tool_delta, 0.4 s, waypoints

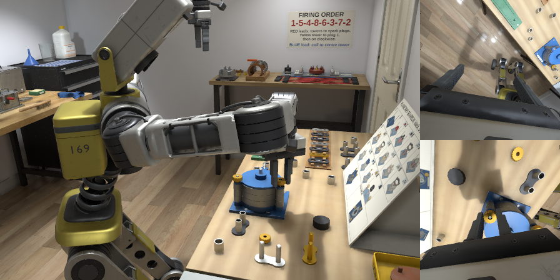R 177 444 876, 1 100 0, -96 1 -29, 27. L -33 137 1342, 0 100 0, 24 0 -97, 110. Base. Camera 1366, -1 35 94, 100 3 0

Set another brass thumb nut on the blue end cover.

R499500501500499500515 L500500500 B500500500
